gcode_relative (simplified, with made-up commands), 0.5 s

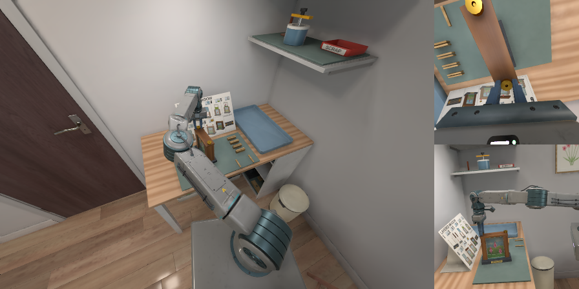R 702 159 211, 0 0 -100, -13 99 0, 24. Camera 2 140 810, 66 -9 -74, -14 -99 0

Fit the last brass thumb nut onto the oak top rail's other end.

G91 G1 X0.0 Y-0.2 Z0.0 A0.0 B0.0 C-2.8 S39.2
